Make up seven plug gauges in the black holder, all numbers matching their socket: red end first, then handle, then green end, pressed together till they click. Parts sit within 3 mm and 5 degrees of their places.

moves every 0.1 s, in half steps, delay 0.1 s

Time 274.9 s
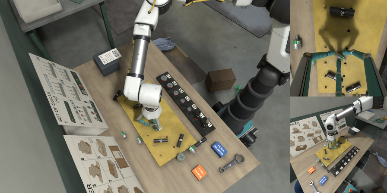C561 R505731340500600500600500508027t500480700i517510700m483510700e514615417

Rt500505500i495497500
Rt500505500i495497500m505497500
Rt500505500i499499499m501499499
Rt500503499i494497498m505497498
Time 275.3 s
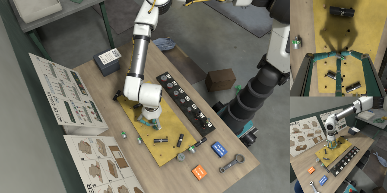C561 R505731340500600500600500508018t500485700i514508700m486508700e514615417

Rt500507497i489494495m511494495
Rt500508496i484492494m515492494
hold
hold
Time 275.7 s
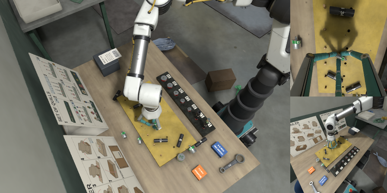C561 R505731340500600500600500508014t500487698i512507699m487507699e514615417

Ri486493495
Rm515494495
hold
hold
R503488500
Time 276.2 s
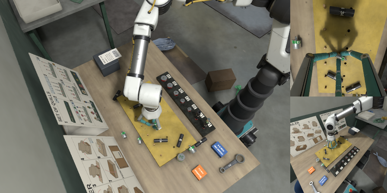C561 R505731340500600500600500508014t500487698i512506699m488507699e514615417

R504474499i485494495
R507450502496488498500
R511430503489472497500
R518412508475442493500
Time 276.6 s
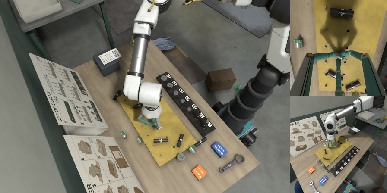C561 R505727340501600499599500511014t500488698i512507699m488507699e514613420

R525406513461414492500
R533408516448396493500
R537416518438390497500
R543424518432392505500i484495494m515495495
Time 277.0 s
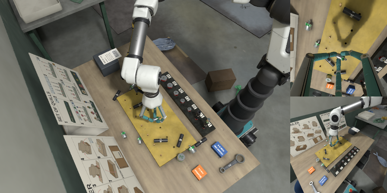C561 R509713340509598480585503553014t500488698i512507699m488507699e516613441

R547432520427396512500
R556440520422402518500e549546630
R561450520421408523500
R566460519419416530500
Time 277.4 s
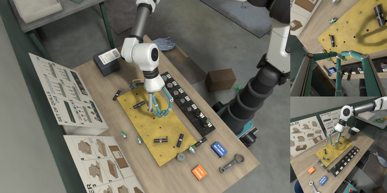C561 R518701342523585453543535584014t500488698i512507699m488507699e523620462

R567470518420424534500
R570480518420434537500
R573488518422444535500t500505499m515495495
R578496519421458525500
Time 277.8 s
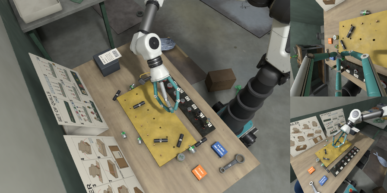C561 R529696343534565432500573569014t500488698i512507699m488507699e532627476

R585502520423472513500
R594514521424486496500
R601524523427496482500
R601540520435502475500
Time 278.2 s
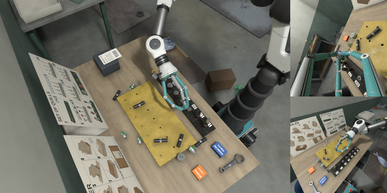C561 R543694345544535417486594533014t500488698i512507699m488507699e541636484

R597552518446504476500e538576506
R574558514461504484500
R551554508478502490500
R527538503489502497500
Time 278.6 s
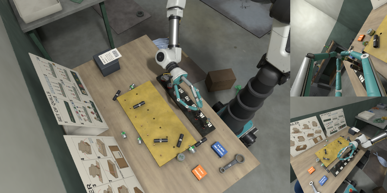C561 R557701348545505411499600505014t500488698i512507699m488507699e546647485

Rm516496495
hold
hold
hold
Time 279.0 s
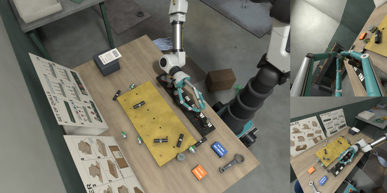C561 R559704348544502410500600502014t500488698i512507699m488508699e546650484

R503500500501500501500
R503504500504500502500
R501508501505500503500
R503510500
R503512500
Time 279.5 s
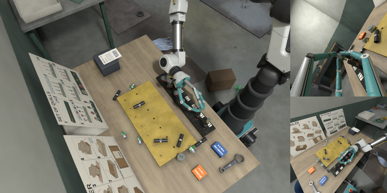C561 R559705348544504410499600504014t500488698i512507699m488508699e546649484

R503514500501500501500
R503514500t500504499i484495494
R503514500
R501516499497500500500
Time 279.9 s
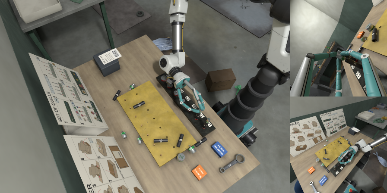C561 R559708348544504411498600504014t500487699i512507699m488507699e546650483

R501518499496500498500
R503520500495500497500
R503520500495500497500
R503522500495500497500
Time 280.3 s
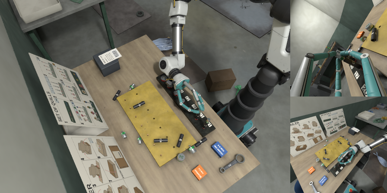C561 R559709348545501411499600501015t500484700i512504699m488505699e547653482

R501524501495500497500
R501526501
R501528501497500497500t500509497i484501496
R503526503497500497500
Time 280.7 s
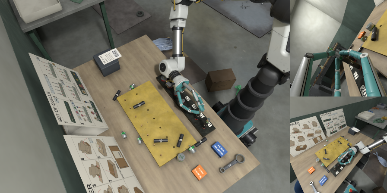C561 R559711348545497411501600497016t500482700i512502698m488502699e547657480

R503528503
R501498499
R501494501t500517495i487499496m513499496
hold
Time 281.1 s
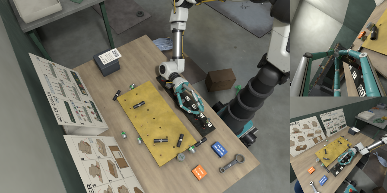C561 R559712348545495411503600495017t500479700i512501699m488501699e548658480

R503498500501500501500t500514496m513497495
hold
R503502500t500511497i486496495m514495495
Rt500509498i489497496m512496496
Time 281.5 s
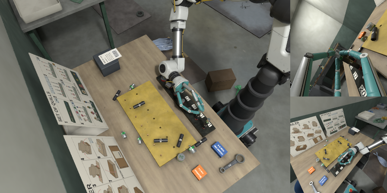C561 R559711348545495411502600496016t500482700i512502699m488503699e548657480

R503500503t500503499i496499499m504499499
R501498501t500499500i501500500m500501500
R503498500i501501500m499501500
Rt500499500i501501500m499501500
Rt500498500i501502500m498501500
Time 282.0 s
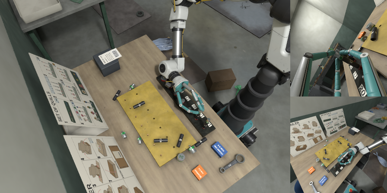C561 R559711348545496411502600496020t500480700i514503699m486504699e548657480

Rt500495500i505504500m495504500
Rt500494499i506507500m494506500
Rt500498499m495506500
Ri502504500
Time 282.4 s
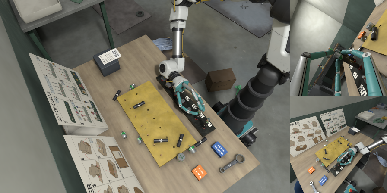C561 R559711348545496411502600496033t500474699i520509699m480509699e548657480

R503492500t500502500i501502500m499502500
R501482501
R500466506
R498452507
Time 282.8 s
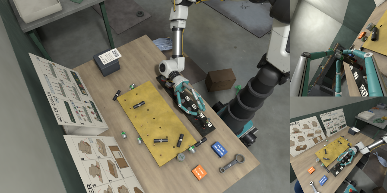C561 R559709349545496411502600496034t500476699i521511699m479511699e548656481

R495440507503498500500i500501500
R490430504510494499500
R482422498523484498500m500501500
R471418486538474501500t500504499i495497499m506498499
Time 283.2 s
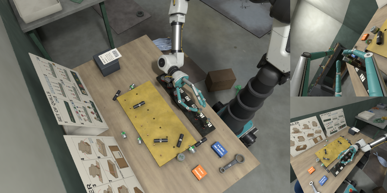C561 R558700349547500412502600501035t500476699i521512699m479511699e546648484

R463422477554466500500t500501500i499500500m501500500
R454432469565464504500t500501500i498499500m502499500
R451442463576468504500t500505499i494497498m506496498e423438429
R446448457585476508500t500499500i500500501m500500501
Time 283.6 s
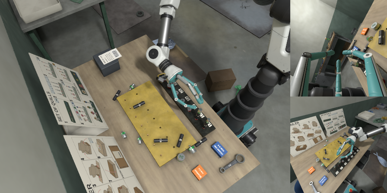C561 R552690346563525426499595532027t500479699i517510699m483510699e536639478

R442454453591490512500t500503499i496497499m504497499
R438460448594506518500t500498501i503501501m497502501
R436468447594524524500
R438476448591542526500i503502501m497502501
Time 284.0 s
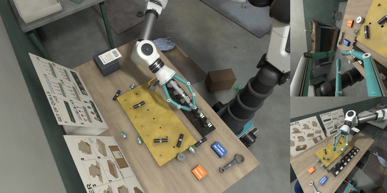C561 R542686340561561449493568573026t500480699i517509699m483510699e524628461

R441484449586558530500
R446492452579570531500e462400397
R450500453572580532500
R454510455568588531500
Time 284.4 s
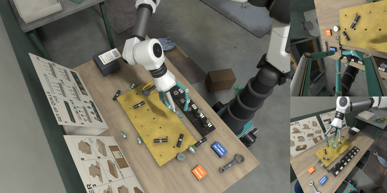C561 R531687333535588467514529594028t500479699i518510699m482510699e517613445

R457518455562596530500
R457526455558600529500
R456540456552606526500
R452560455544612519500
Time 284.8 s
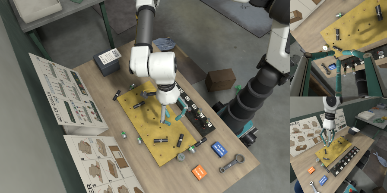C561 R522692328509599488560505580028t500479699i518510699m482510699e515601423

R449584457533618513500e508504377
R448608460519618507500e507536403
R454620466510606505500
R463620474503584503500
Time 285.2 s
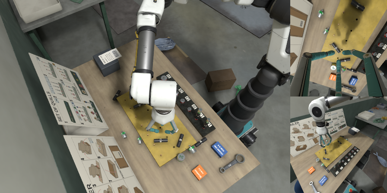C561 R513708322501600501596499529028t500479699i518510699m482510699e516604405

R474606483500558503500
R485584489499534501500
R495556494
R500530497499506501500
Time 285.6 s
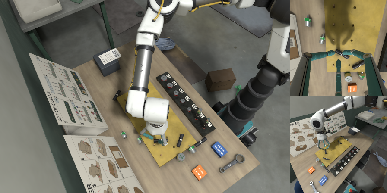C561 R509723320501600501600499504028t500479699i518510699m482510699e517613400

hold
hold
hold
R503498500
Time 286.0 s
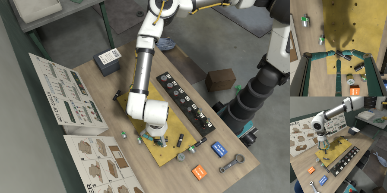C561 R509725319500600500600500503028t500479699i518510699m482510699e517614400

R503500500
R503508500
R503518500499500501500
R503526500
R503530500
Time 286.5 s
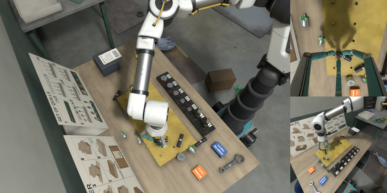C561 R509727320500600500600500503028t500479699i518510699m482510699e517615400

R503526500
R504520499
hold
R503504500
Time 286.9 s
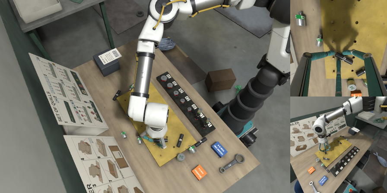C561 R509731319500600500600500503028t500479699i518510699m482510699e517618399

hold
Rt500502500i499499500m501499500
Rt500504500i496498500m504498500
Rt500504500
Rt500504500i496498500m504498500
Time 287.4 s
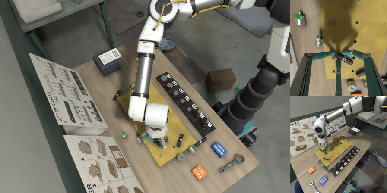C561 R509731320500600500600500503022t500483699i515509699m485509699e517618399

Rt500504500i496498500m504498500
Rt500504500i496498500m504498500
Rt500499500i500500501m500499500
Rt500503499i495497498m505497498
Rt500508497i490494496m510494496
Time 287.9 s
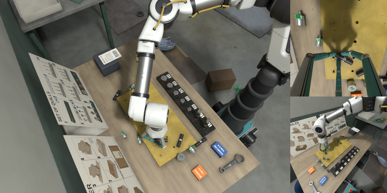C561 R509731320500600500600500503017t500485699i513508700m487507700e517618399

Rt500511497i487492495m513493495
Rt500509497i488493495
hold
hold
R503488500t500508497i487493495m514493495
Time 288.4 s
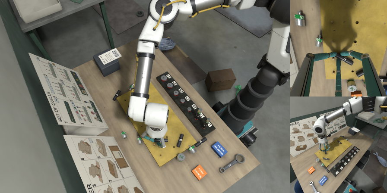C561 R509731320500600500600500503014t500488698i512507699m488507699e517618399

R503476500t500509497i485493495
R504452502497494500500i485493494m515492494
R508430506492482497500
R515410516481454490500
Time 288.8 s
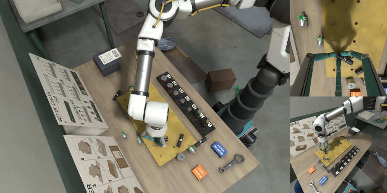C561 R509726320500600498600500506013t500488698i511507699m488507699e516615401

R518398527470426484500
R522404534460406482500
R524412535454398482500
R525424537449398482500
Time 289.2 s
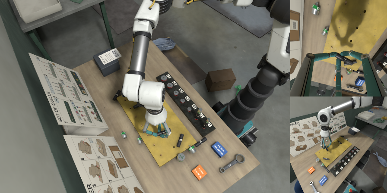C561 R513711323513598482587497549013t500488698i511507699m488507699e514613421

R528432540446400481500e508542614
R533438546440404481500m516493494
R541444552434406484500
R552454561426412483500
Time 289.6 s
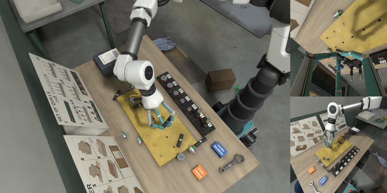C561 R519700329536587467550512586013t500488698i512507699m488507699e516620438

R560462570417420485500
R567476577409432488500
R572488583401446492500
R575504583400464499500i484494494m516493494
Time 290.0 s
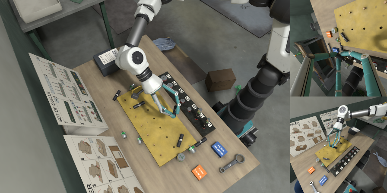C561 R531694340559564450516551584013t500488698i512507699m488507699e523631457

R576516582401482503500
R572528575406498509500e586536627
R568536570410510513500
R560546561418518520500
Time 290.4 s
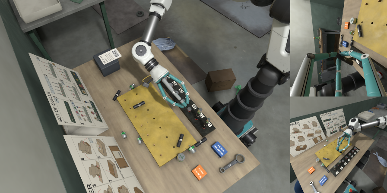C561 R542695351561533428509587548013t500489698i511507699m488507699e536639478

R558556556425524521500
R551566548438524521500
R546574542451522520500
R534570529467516514500
